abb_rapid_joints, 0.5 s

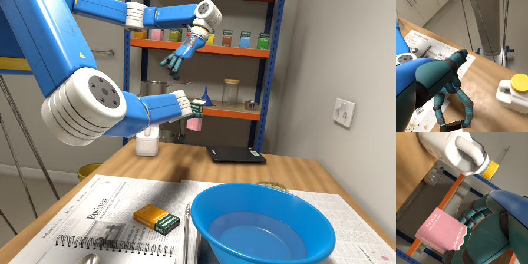R joints 15 41 -42 105 100 -17 -144, 548 -35 947, 90 37 -23, -38 92 0, 47, tips 15 16 124, 22 78 125, 5 79 125. L joints 80 29 -66 75 105 -102 -74, 518 24 1073, 8 37 -93, 77 56 29, 0, tips 65 -96 79, 23 -80 105, 5 -84 111. Torso joints 705. Base. Camera 150 -868 1132, 44 86 -26, 90 -43 9
T_ROB_R: MoveAbsJ [15.2,40.5,-41.6,104.8,100.3,-16.8,-144.1], vmax, fine, tool0;
T_ROB_R: g_MoveTo 47.1;
T_ROB_R: Set_thumb [14.8,16.1,124.4];
T_ROB_R: Set_index [21.5,77.8,125.2];
T_ROB_R: Set_middle [4.7,78.5,125.4];
T_ROB_L: MoveAbsJ [79.7,28.6,-66.2,75.2,104.8,-101.6,-73.9], vmax, fine, tool0;
T_ROB_L: g_MoveTo 0.0;
T_ROB_L: Set_thumb [64.8,-95.6,79.2];
T_ROB_L: Set_index [23.1,-80.4,104.8];
T_ROB_L: Set_middle [4.6,-84.2,111.2];
Set_torso [705.5];
Set_base [0.0,0.0,0.0];

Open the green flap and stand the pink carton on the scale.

T_ROB_R: MoveAbsJ [26.6,27.2,-44.1,83.1,79.2,-6.3,-123.9], vmax, fine, tool0;
T_ROB_R: g_MoveTo 32.1;
T_ROB_R: Set_thumb [17.2,48.4,115.4];
T_ROB_R: Set_index [20.6,56.4,120.3];
T_ROB_R: Set_middle [4.8,65.8,122.1];
T_ROB_L: MoveAbsJ [70.5,47.4,-60.2,98.1,107.6,-88.4,-56.0], vmax, fine, tool0;
T_ROB_L: Set_index [23.1,-80.5,104.9];
T_ROB_L: Set_middle [4.7,-84.1,111.2];
Set_base [0.0,-0.1,0.0];
